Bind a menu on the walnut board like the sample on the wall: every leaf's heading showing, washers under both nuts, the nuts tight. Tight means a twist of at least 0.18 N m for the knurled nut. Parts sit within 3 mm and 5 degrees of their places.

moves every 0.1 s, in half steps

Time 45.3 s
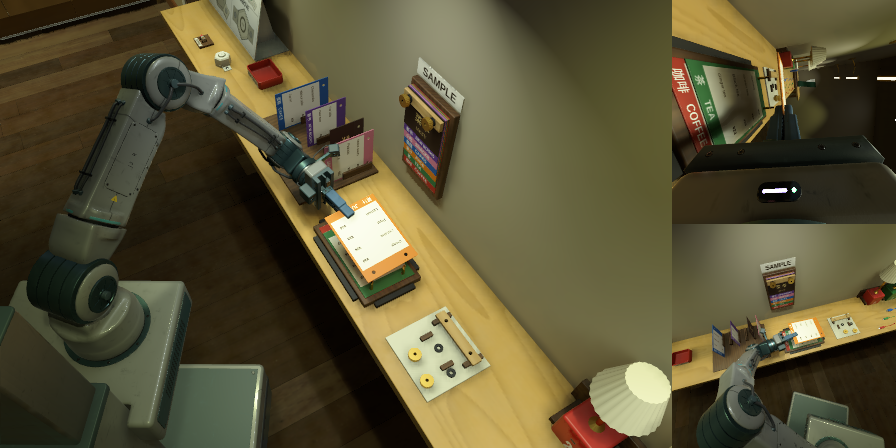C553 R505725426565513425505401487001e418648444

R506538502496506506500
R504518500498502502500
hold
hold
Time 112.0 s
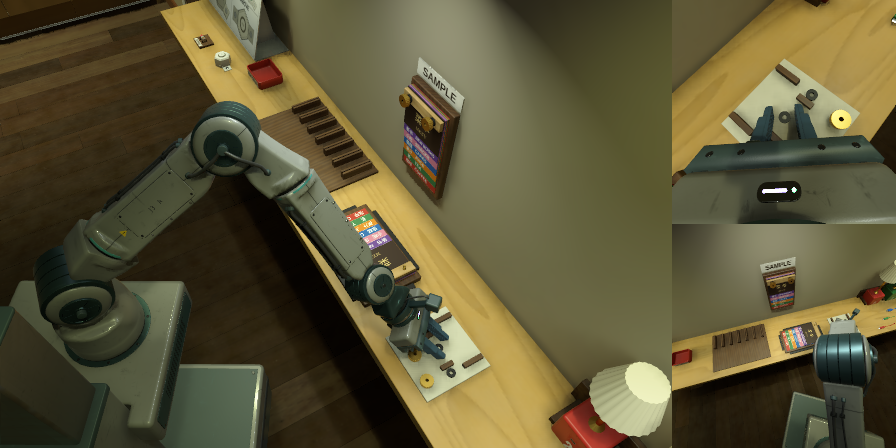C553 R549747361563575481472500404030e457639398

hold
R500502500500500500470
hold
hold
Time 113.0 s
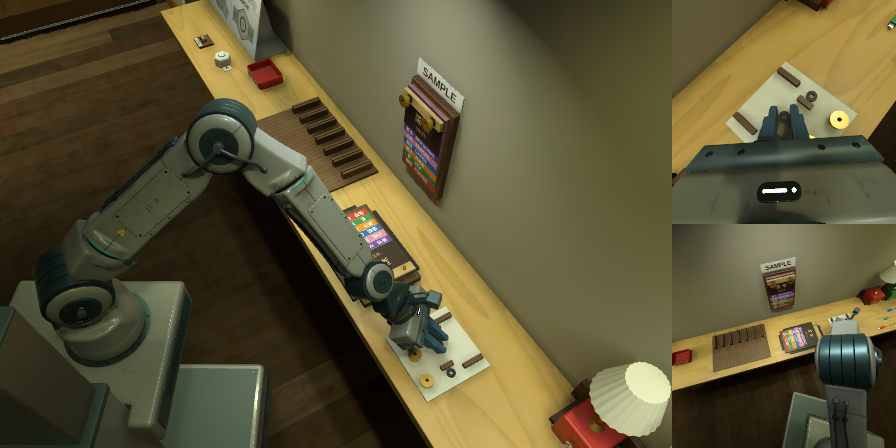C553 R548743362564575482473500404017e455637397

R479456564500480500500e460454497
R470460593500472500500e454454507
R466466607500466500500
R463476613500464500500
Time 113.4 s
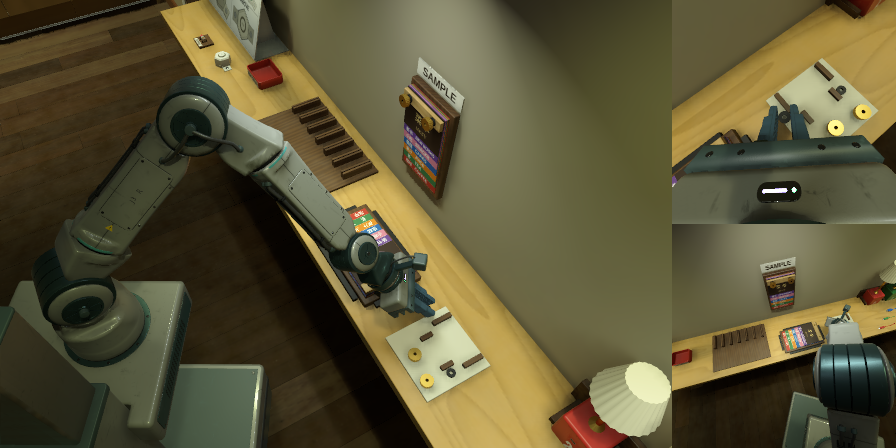C553 R542735380566575495493499400017e446628398

R463484613500464500500
R464492605500468500500e468482517
R468496593502470500500e476486511
R476500567502478500500e486492508
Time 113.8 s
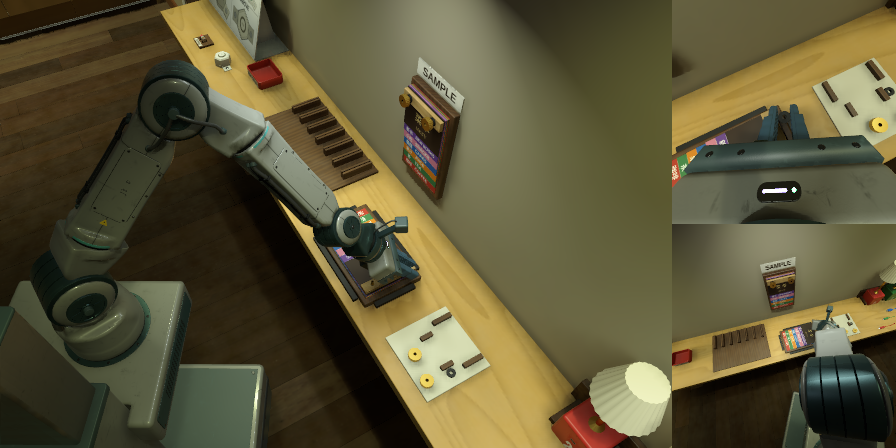C553 R535734401566575510515500401017e439624403

R485502544500486500500e492496508
R494502520500494500500e496498502
R498500508e498500500
Re500500498
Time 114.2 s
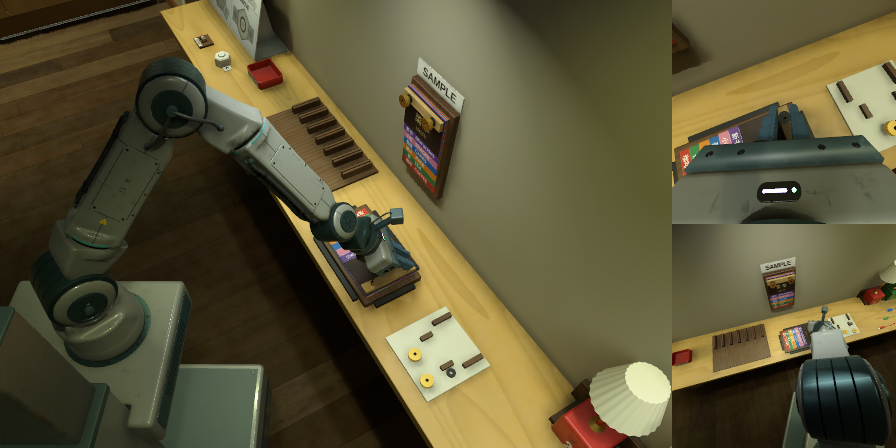C553 R534734405565575513519500402017e438623404

hold
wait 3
R500502500
R500506498
R502510498
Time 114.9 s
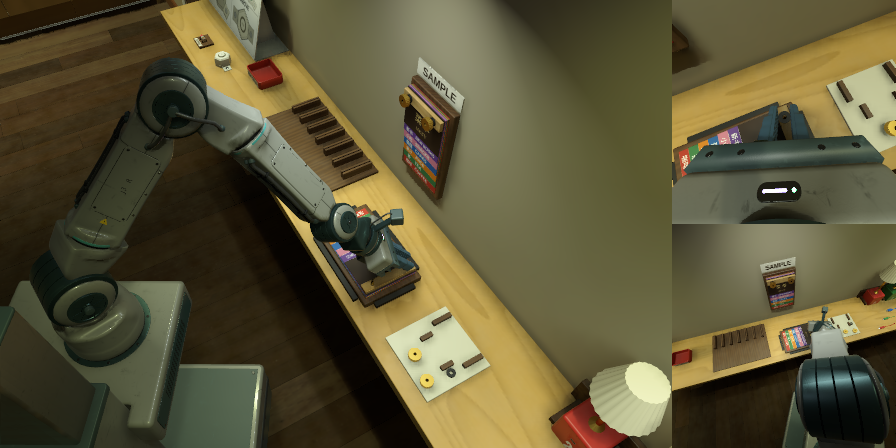C553 R534735404565575512519500402017e438624404

R502512500
R500514500
R498514500
R500514498
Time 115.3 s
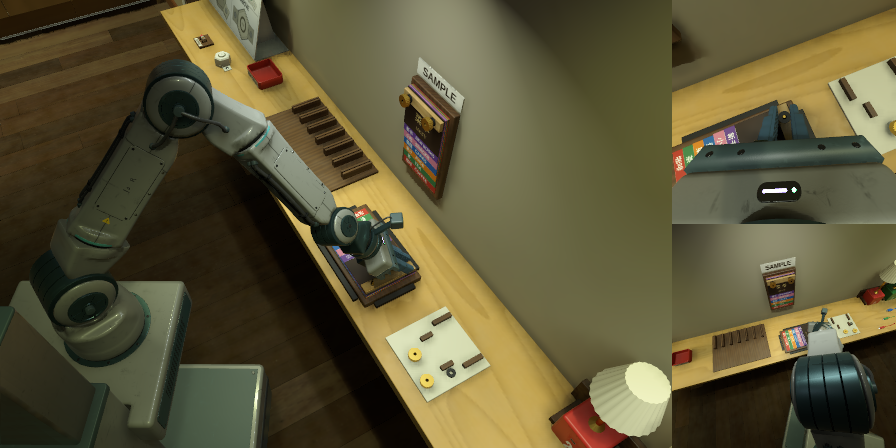C553 R534737404565575513519500402017e440626406

R500512500
R500508500
hold
hold
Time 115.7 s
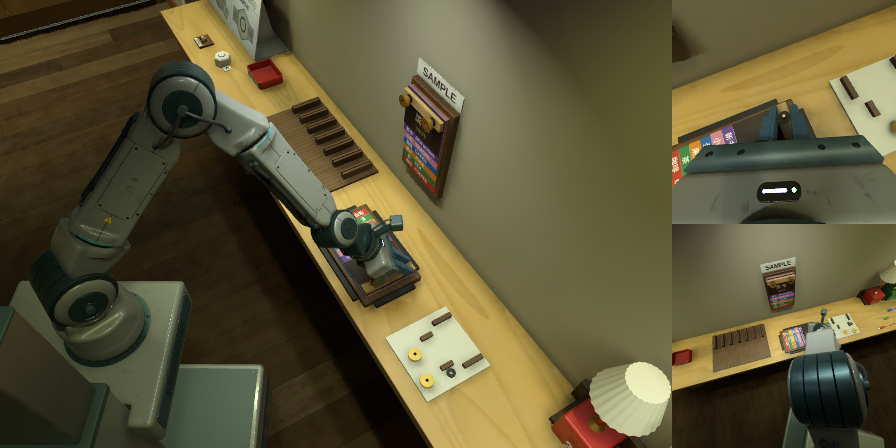C553 R534739404565575513519500402017e440627407

hold
hold
R500500500500500500513
hold
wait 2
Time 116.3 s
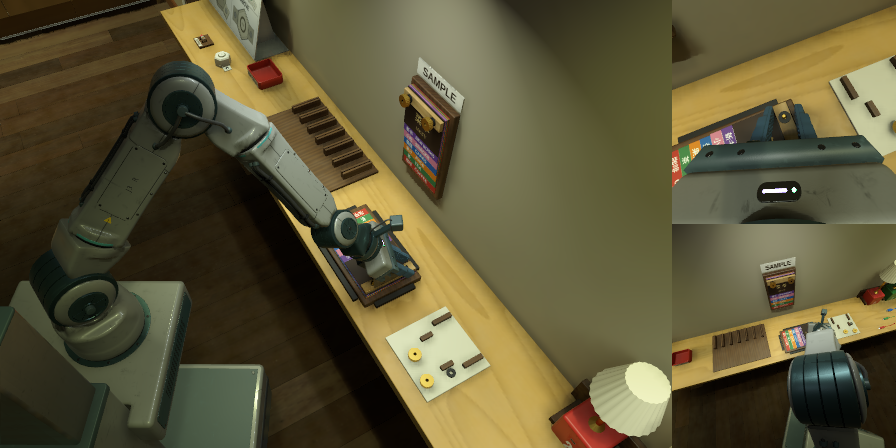C553 R534739404565575513519500402030e440627407

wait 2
R500486500
R500472496500502502500
R507470476500508506500
R513482452500518510500
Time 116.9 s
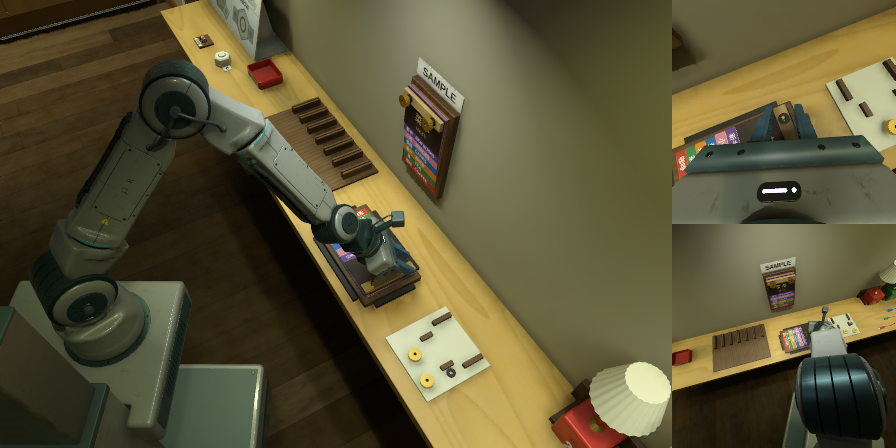C553 R534735403564576511517500401030e439624402

R522498430500526514500
R526504419500532516500
R528508411500536516500
R526508415500536514500e536510403
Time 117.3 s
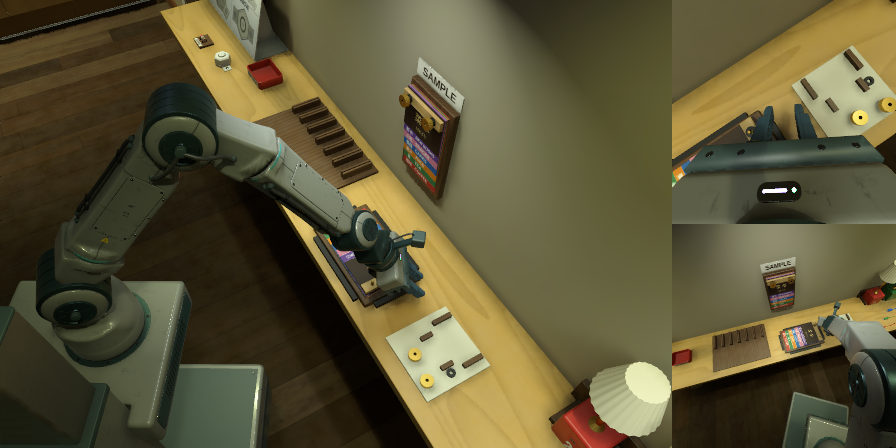C553 R540735388557582498496500400030e446622382

R522510426500536512500e529516447
R519508434498536508500
R517508442498536502500
R513506446496538498500
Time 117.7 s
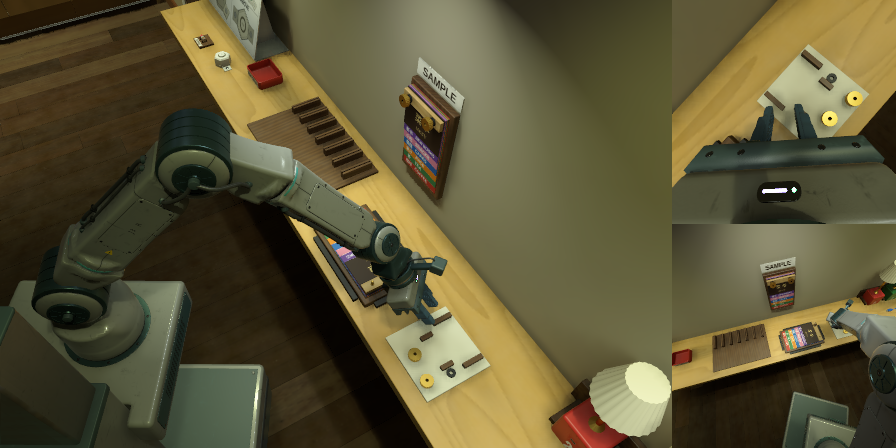C553 R544736374550585483471499404030e451625376

R511506454496538496500
R513504456494538494500
R513504456494538492500
R513504458494538492500
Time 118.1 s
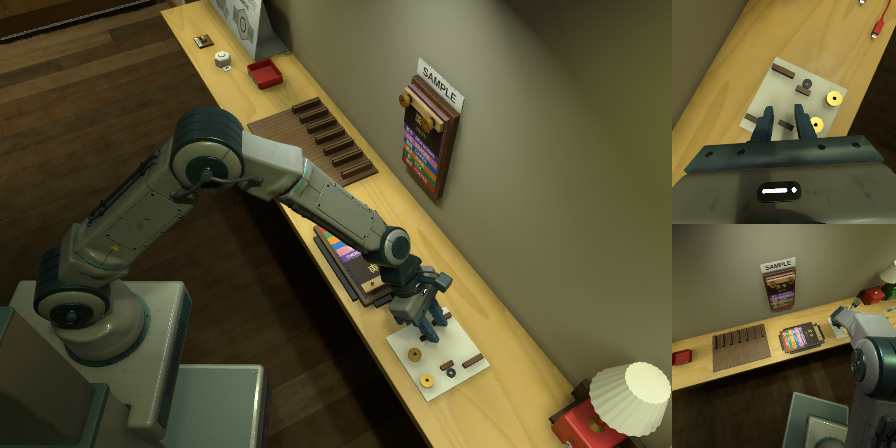C553 R547738364547582468447497415030e454630382

R513504458494538492500
R513504458494538492500e519534532
R513504458492538492500e521538528
R513504460494538492500e524538521
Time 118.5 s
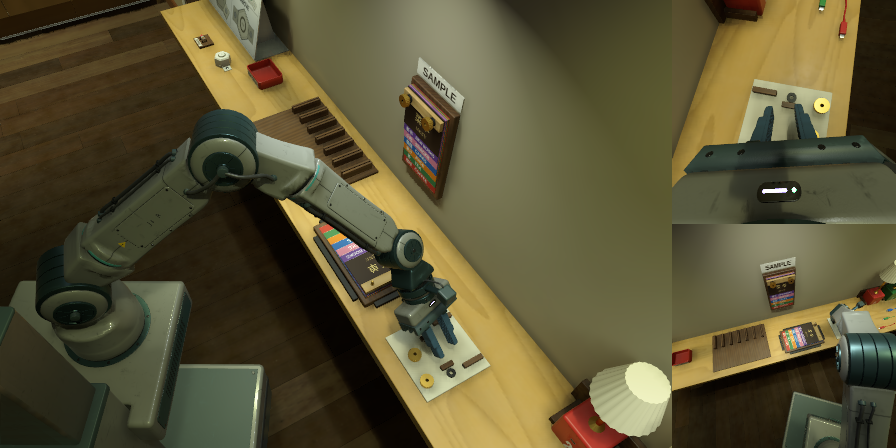C553 R549739356541578453426497433030e458636388

R511504462494534494500
R509504468496528496500
R506504478496520496500
R504502484498514496500
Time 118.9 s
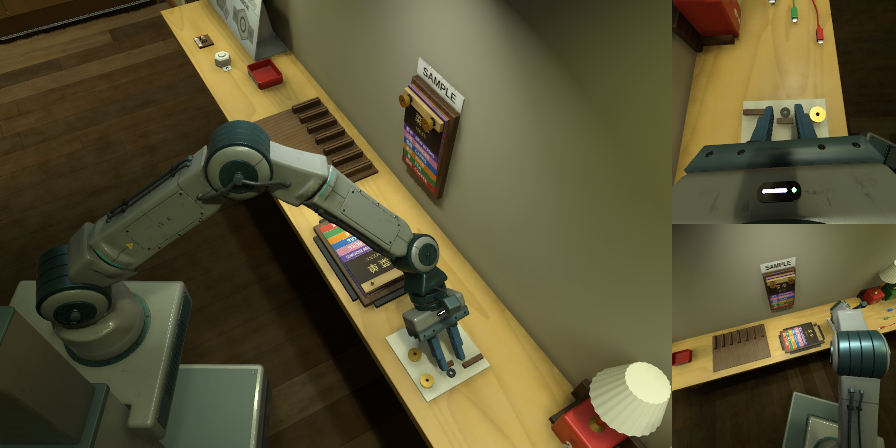C553 R551740350532575443414499449030e462642389

hold
hold
hold
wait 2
R502508496
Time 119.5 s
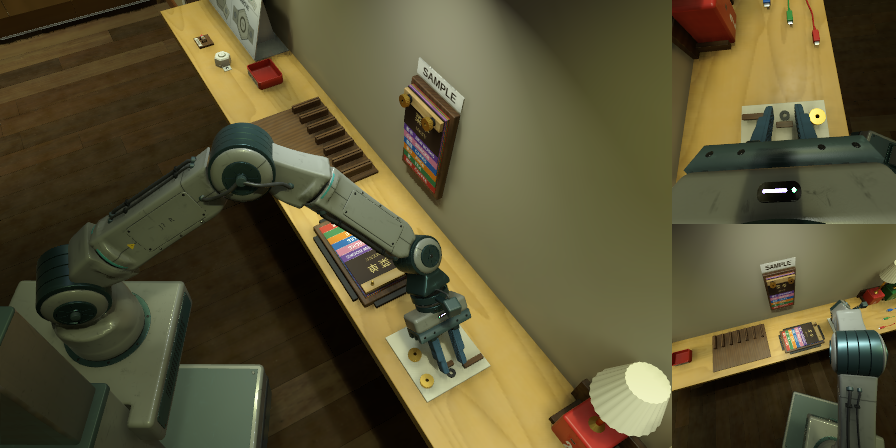C553 R551740349532575441412499452030e462643389

R504518492
R506530488500502502500
R506532490
R504524494
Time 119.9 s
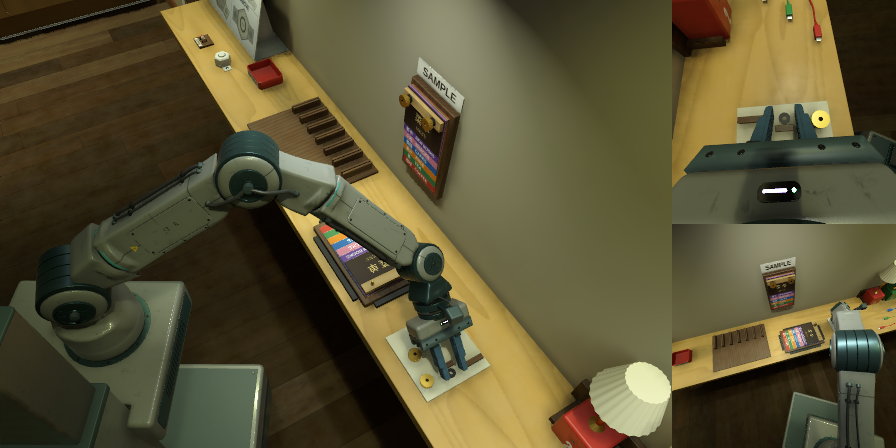C553 R553744347530575441412498453030e465647388

R500516500
R500506502
hold
hold
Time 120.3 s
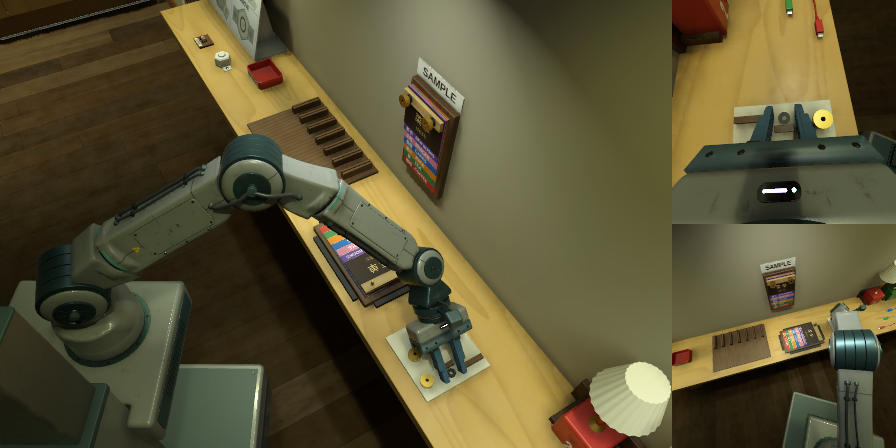C553 R553746347531575441412498452030e466648389

R500502500500500500470
hold
hold
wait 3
R500486500
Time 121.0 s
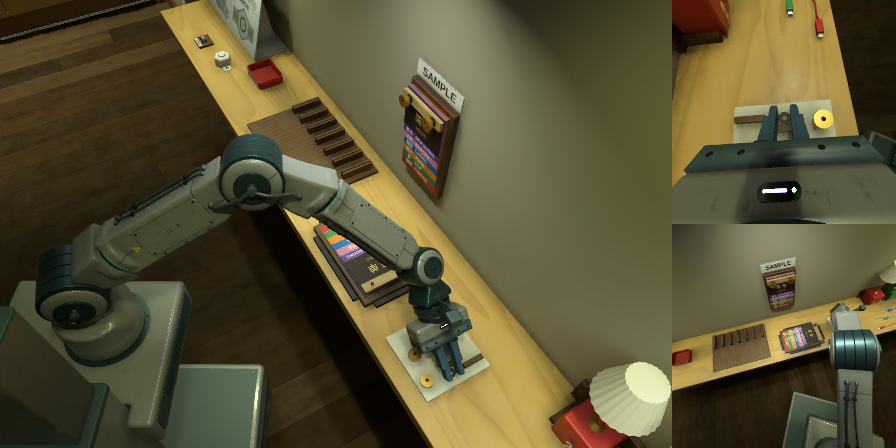C553 R553746347531575441412499452017e466648389

R498470502500498500500
R494458508500486500500
R486458516500474500500
R481462524500466500500
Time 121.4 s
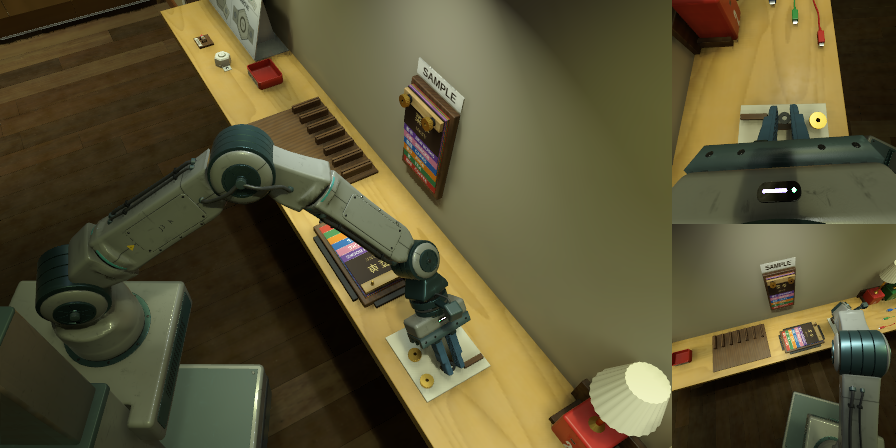C553 R552740348536575444417499445017e462641388

R479464526500462500500
R479468528500460500500e456450509
R479468530500460500500e456454509
R475474535500460502500e458458511
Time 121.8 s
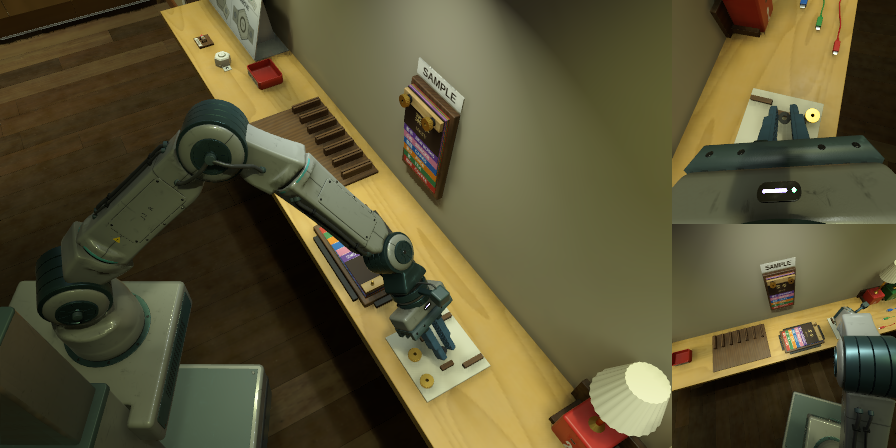C553 R547733354550575456435499424017e453631390

R471478539500460502500e458460515
R467484545500458500500e457468529
R463488553500458500500
R457496561502458500500e454498581
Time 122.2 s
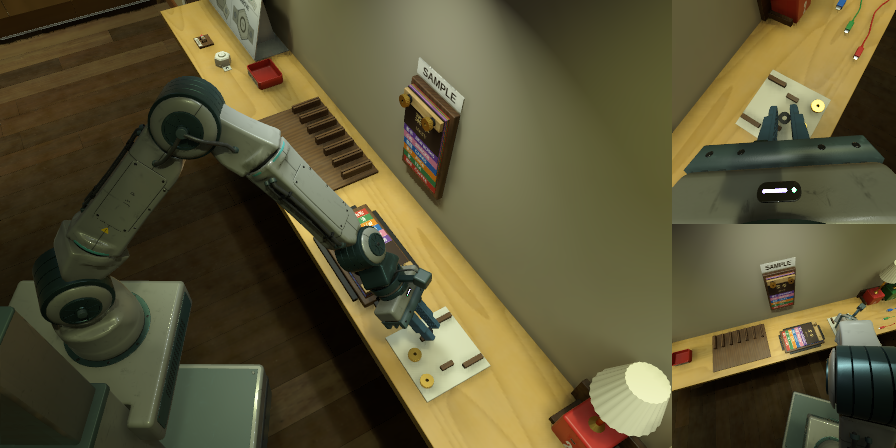C553 R541729363560575472459498409017e444624396

R452500567502460500500e454512597
R448504571500460500500e454518593
R446508575500460500500e456514575
R444512579500460500500e459510559
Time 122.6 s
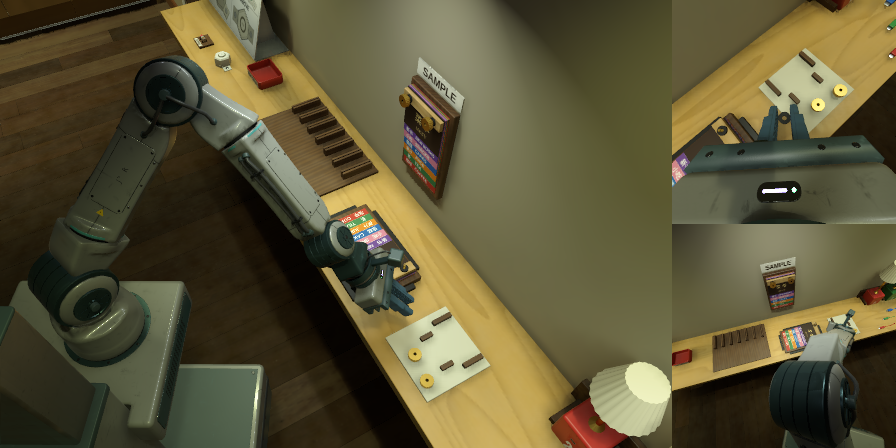C553 R530730377565575490486499401017e435627413

R442516581500460500500e463506545
R446516573500462500500e467504533
R455512561500468500500e473502523
R467510545500476500500e482500514
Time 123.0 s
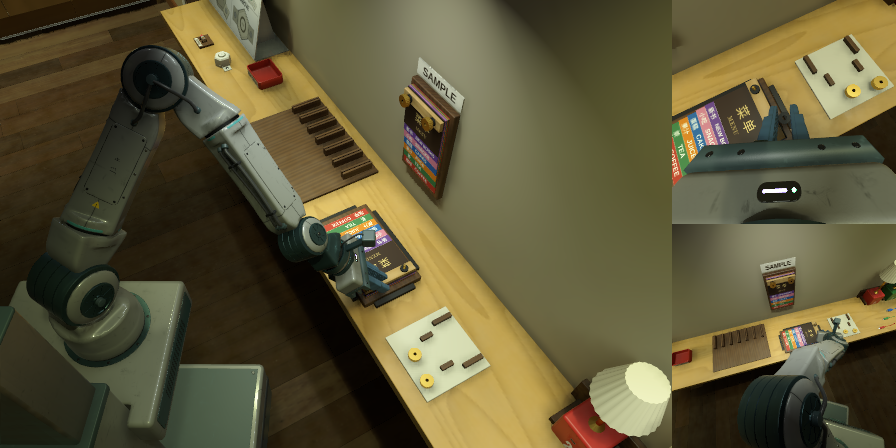C553 R520733391565575507512499401017e428628421

R479506530502486500500e490500508
R490504514502494500500e496500504
hold
R500500500
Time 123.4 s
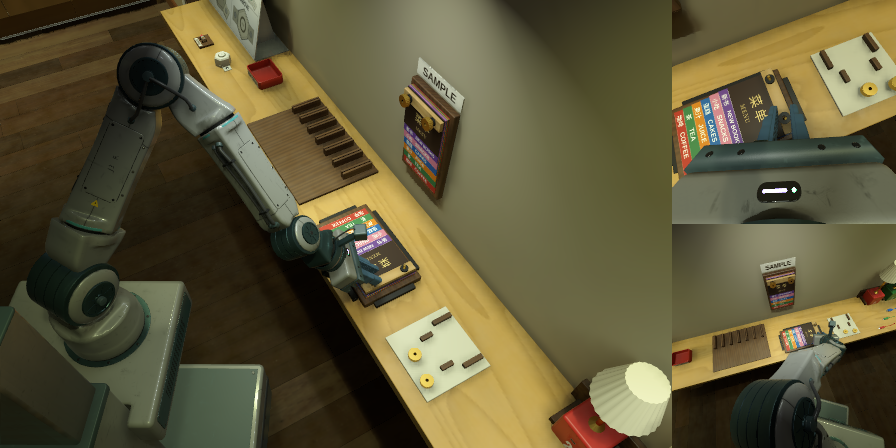C553 R517734395565575512518500402017e426628422

hold
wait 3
R500502498
R500506498
R500510498
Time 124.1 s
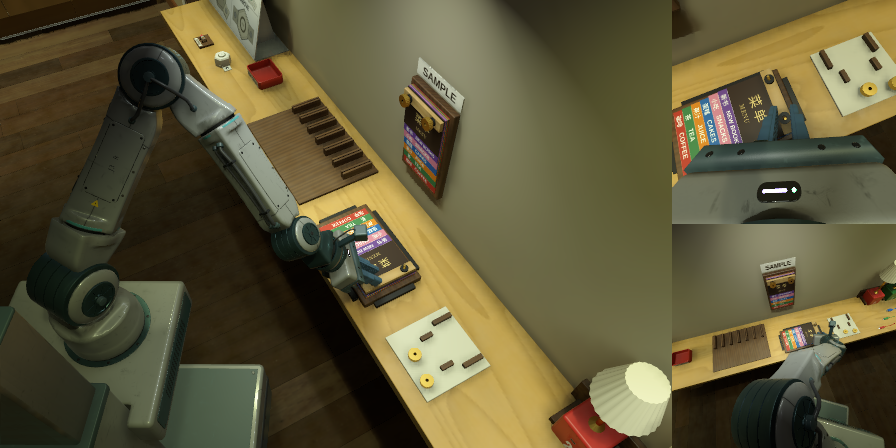C553 R517734395565575512518500402017e427628422

R500512498
R500514498
R500514500
R500514502
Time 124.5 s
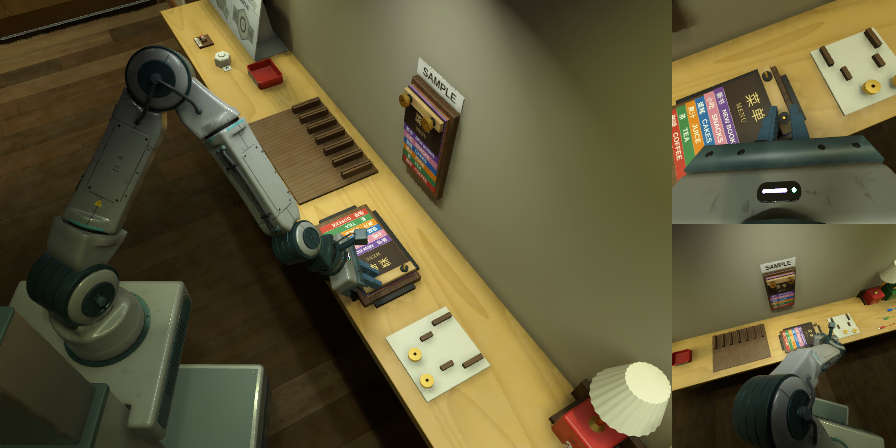C553 R517737394565575512518500402017e428631424

R500512500
R500508500
hold
hold
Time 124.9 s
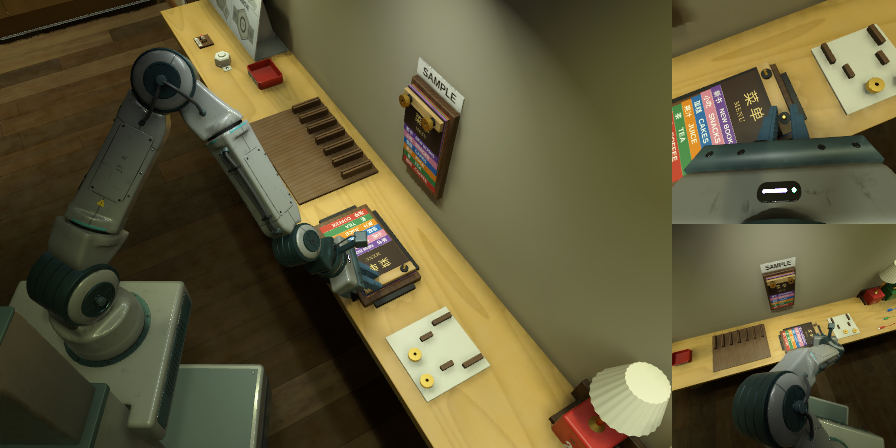C553 R517739394565575512518500402017e429632425

R500500500500498500513
hold
hold
hold
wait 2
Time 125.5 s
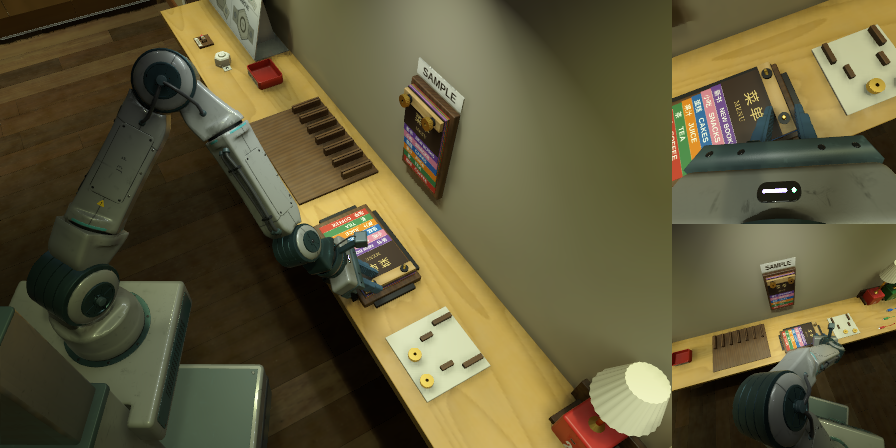C553 R517739394565575513519500402030e429632425

R500486500
R500472496498500502510
R509470476496498510500
R519482452494494518500
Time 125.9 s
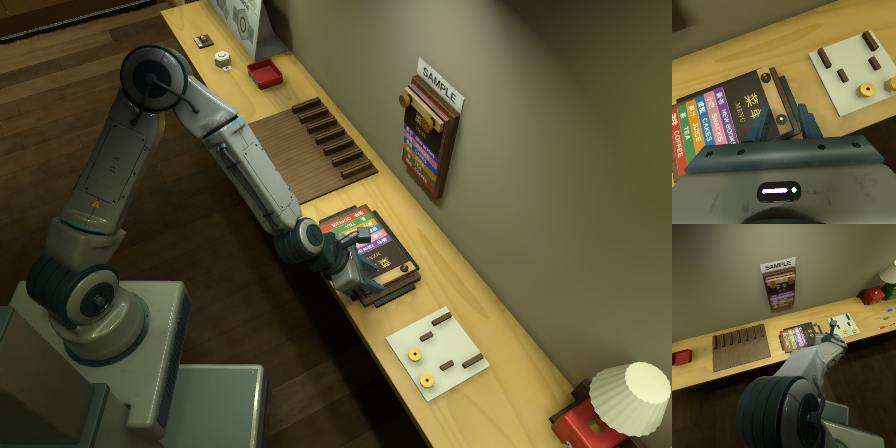C553 R518734392561578512520499402040e428628421

R534496429491488528500
R536506417489486534500
R538510409487486536500
R536514409487486536500e576554480
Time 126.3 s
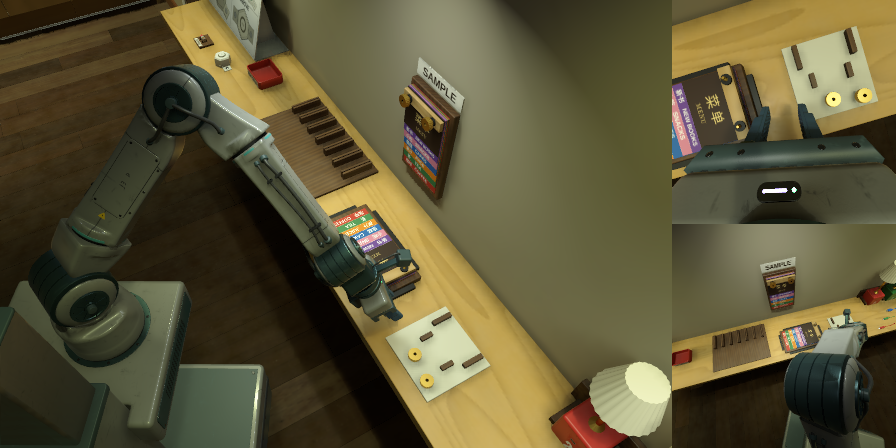C553 R526735375542590510530497405040e440627408

R536514409487484536500e580568484
R536512411487484538500
R536512411487486538500
R536512411487486536500
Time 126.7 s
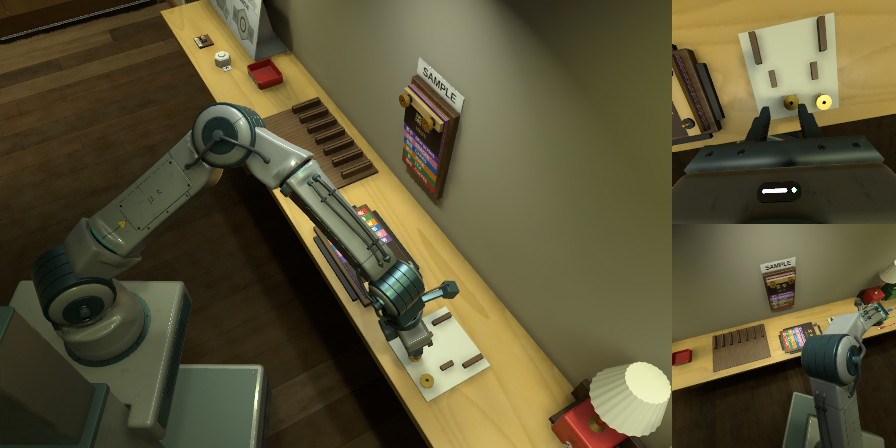C553 R533738358517598505540498408040e456641402

R532512419489488532500
R528510431491488526500
R519508452494492518500
R513506472496494512500e523536477
